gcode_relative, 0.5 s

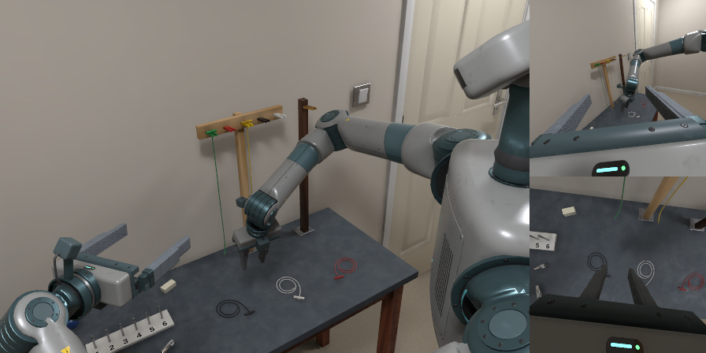R 581 -344 180, 23 -27 -93, -74 -67 1, 50. L 638 45 548, -12 -98 -16, -99 12 1, 128. Camera 257 592 1003, 24 -85 -48, -97 -25 -5

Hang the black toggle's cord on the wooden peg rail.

T1 G91 G1 X-0.2 Y39.4 Z-90.7 A0.3 B0.5 C-0.5 S49.8
T2 G91 G1 X0.0 Y0.1 Z0.0
